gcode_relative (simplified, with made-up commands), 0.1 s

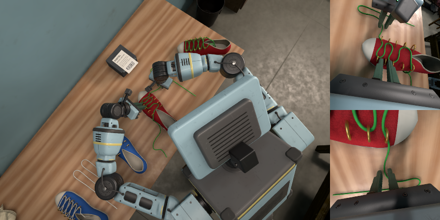R 599 -40 15, -1 0 -100, 94 34 -1, 16. L 565 115 67, -14 -59 -80, -96 -10 24, 12. Base. Camera 321 182 1175, 14 -13 -98, -64 -77 1

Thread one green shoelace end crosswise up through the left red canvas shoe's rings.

T2 G91 G1 X0.0 Y0.0 Z0.0 A0.0 B0.0 C0.0 S0.0
